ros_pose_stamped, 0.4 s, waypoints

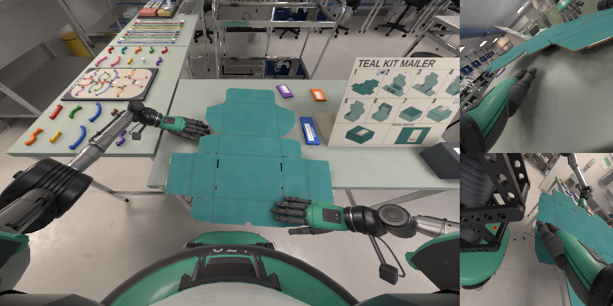R 200 -238 740, 2 8 -100, 27 96 9, 30, tips 55 104 74, 27 144 97, 5 154 101, -17 147 95, -40 123 85. L 543 184 743, 0 -30 -96, -2 96 -30, 29, tips 55 -104 75, 27 -144 96, 5 -151 105, -17 -145 97, -39 -121 87. Base. Head 0 50. Camera 129 0 1281, 54 0 -84, 0 -100 0
right_pose: {position: {x: 0.2003, y: -0.2379, z: 0.7402}, orientation: {x: 0.136, y: 0.990, z: 0.043, w: 0.003}}
right_gripper: {position: 0.0299}
right_thumb: {thumb_x: 0.0550, thumb_y: 0.1041, thumb_z: 0.0743}
right_index: {index_x: 0.0267, index_y: 0.1438, index_z: 0.0965}
right_middle: {middle_x: 0.0045, middle_y: 0.1541, middle_z: 0.1011}
right_ring: {ring_x: -0.0173, ring_y: 0.1472, ring_z: 0.0951}
right_little: {little_x: -0.0401, little_y: 0.1226, little_z: 0.0854}
left_pose: {position: {x: 0.5429, y: 0.1835, z: 0.7430}, orientation: {x: -0.011, y: 0.989, z: -0.149, w: 0.001}}
left_gripper: {position: 0.0286}
left_thumb: {thumb_x: 0.0555, thumb_y: -0.1037, thumb_z: 0.0748}
left_index: {index_x: 0.0268, index_y: -0.1436, index_z: 0.0964}
left_middle: {middle_x: 0.0046, middle_y: -0.1510, middle_z: 0.1053}
left_ring: {ring_x: -0.0174, ring_y: -0.1448, ring_z: 0.0975}
left_little: {little_x: -0.0395, little_y: -0.1215, little_z: 0.0873}
base: {forward: 0.0000, left: 0.0000, turn_left: 0.000}
head: {pan: -0.001, tilt: 0.873}

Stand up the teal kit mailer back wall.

right_pose: {position: {x: 0.2001, y: -0.2387, z: 0.7397}, orientation: {x: 0.136, y: 0.990, z: 0.040, w: 0.002}}
right_gripper: {position: 0.0293}
right_thumb: {thumb_x: 0.0551, thumb_y: 0.1041, thumb_z: 0.0742}
right_index: {index_x: 0.0267, index_y: 0.1434, index_z: 0.0969}
right_middle: {middle_x: 0.0044, middle_y: 0.1534, middle_z: 0.1019}
right_ring: {ring_x: -0.0187, ring_y: 0.1450, ring_z: 0.0962}
right_little: {little_x: -0.0401, little_y: 0.1225, little_z: 0.0855}
left_pose: {position: {x: 0.5417, y: 0.1198, z: 0.7419}, orientation: {x: -0.010, y: 0.988, z: -0.155, w: 0.001}}
left_gripper: {position: 0.0275}
left_thumb: {thumb_x: 0.0554, thumb_y: -0.1038, thumb_z: 0.0748}
left_middle: {middle_x: 0.0046, middle_y: -0.1527, middle_z: 0.1027}
left_ring: {ring_x: -0.0174, ring_y: -0.1449, ring_z: 0.0974}
left_little: {little_x: -0.0403, little_y: -0.1227, little_z: 0.0853}
base: {forward: -0.0001, left: 0.0000, turn_left: 0.000}
